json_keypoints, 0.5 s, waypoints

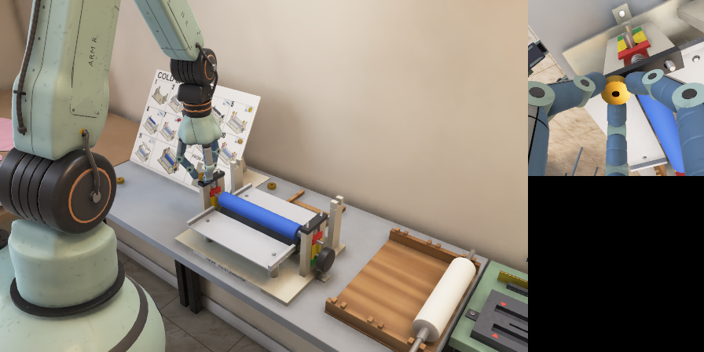R 337 96 153, 0 -1 -100, 58 -81 0, 18, tips 0 -18 146, 15 9 146, -14 9 147. Base. Camera -254 -571 644, 67 55 -49, 63 -77 0
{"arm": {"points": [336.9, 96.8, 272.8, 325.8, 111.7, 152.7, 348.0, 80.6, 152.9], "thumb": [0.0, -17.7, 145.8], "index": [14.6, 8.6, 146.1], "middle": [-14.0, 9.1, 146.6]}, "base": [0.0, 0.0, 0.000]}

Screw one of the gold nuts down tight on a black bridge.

{"arm": {"points": [335.9, 96.5, 272.9, 341.5, 106.0, 152.8, 329.2, 86.5, 152.9], "thumb": [0.0, -3.9, 138.9], "index": [-4.5, -0.2, 135.0], "middle": [4.0, -6.0, 133.5]}, "base": [-0.4, -0.2, 0.000]}
